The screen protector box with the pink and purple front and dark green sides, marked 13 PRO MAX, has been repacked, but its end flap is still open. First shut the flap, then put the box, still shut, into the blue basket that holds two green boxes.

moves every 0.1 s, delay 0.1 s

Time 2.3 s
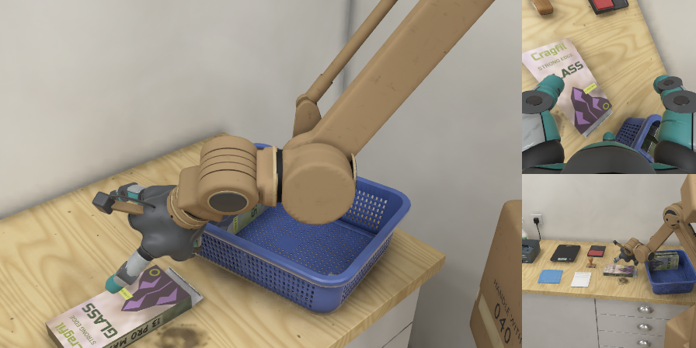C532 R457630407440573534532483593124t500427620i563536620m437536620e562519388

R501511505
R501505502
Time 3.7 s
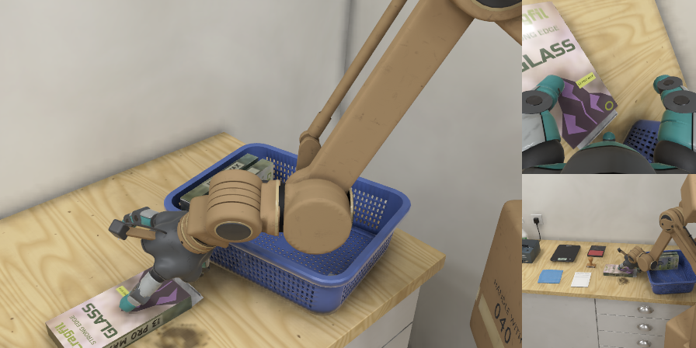C532 R459644413441573534532483593124t500427620i563536620m437536620e554530391

R499504498t500504501i496498501m504498501
R498504497499499501500t500506502i493496502m507496502
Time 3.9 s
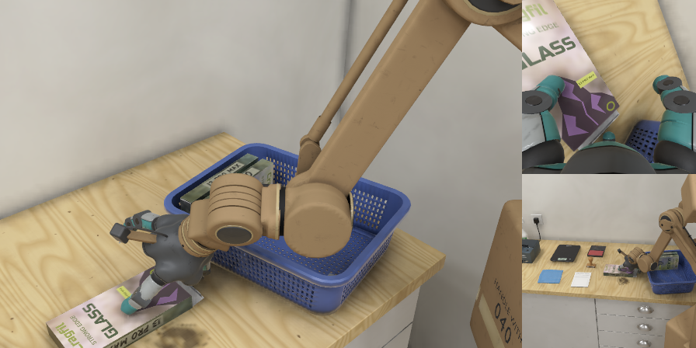C532 R460645413441573534532483593123t500428619i562536620m438536620e554530391

R498504497t500505501i495497501m505497501
R497503497501499500500t500505501i495497501m506497501
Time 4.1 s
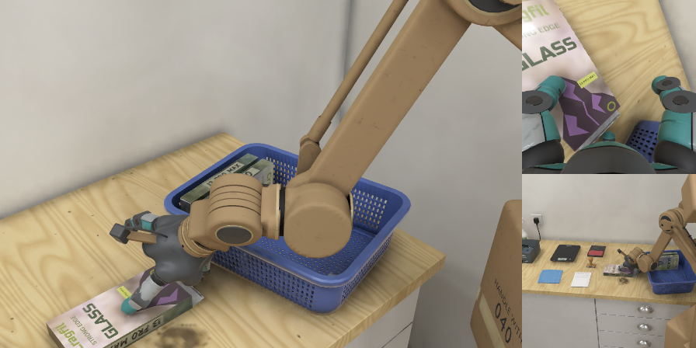C532 R460645412441573533532483593119t500430620i560535620m439535620e554530391

R497502498503500498500t500504500i496498500
R497501498504500497500t500504500i496498500m505497500
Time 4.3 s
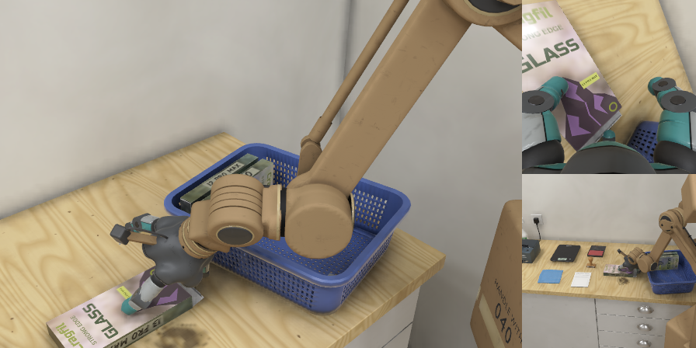C532 R459645412440573533531484594114t500432620i557533621m441534621e554530391

R497501497505500497500t500505500
R497501497506500496500
